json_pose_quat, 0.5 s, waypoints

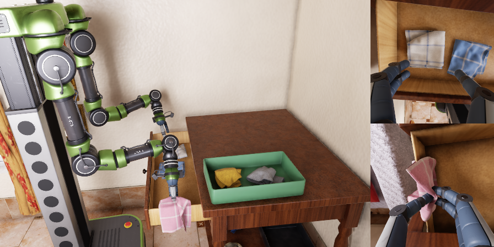R 423 -236 727, -1 -8 -100, 8 99 -9, 0, tips 0 -6 141, 12 7 144, -12 6 144. L 443 285 762, 21 -2 -98, -8 -100 0, 90, tips 0 54 146, 12 -53 147, -12 -52 147. Base. Camera 363 -1187 1542, 12 89 -43, 99 -16 -5
{"right": {"position": [0.423, -0.236, 0.727], "rotation": [0.003, -0.040, -0.998, 0.043], "gripper": 0.000, "thumb": [0.000, -0.006, 0.141], "index": [0.012, 0.007, 0.144], "middle": [-0.012, 0.006, 0.144]}, "left": {"position": [0.443, 0.285, 0.762], "rotation": [0.004, 0.994, -0.042, 0.106], "gripper": 0.090, "thumb": [0.000, 0.054, 0.146], "index": [0.012, -0.053, 0.147], "middle": [-0.012, -0.052, 0.147]}, "base": [0.000, 0.000, 0.000]}

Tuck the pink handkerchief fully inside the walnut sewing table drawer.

{"right": {"position": [0.424, -0.222, 0.712], "rotation": [0.003, -0.040, -0.996, 0.081], "thumb": [0.000, 0.015, 0.129], "index": [0.012, -0.012, 0.135], "middle": [-0.012, -0.012, 0.135]}, "left": {"index": [0.012, -0.052, 0.147], "middle": [-0.012, -0.053, 0.147]}}
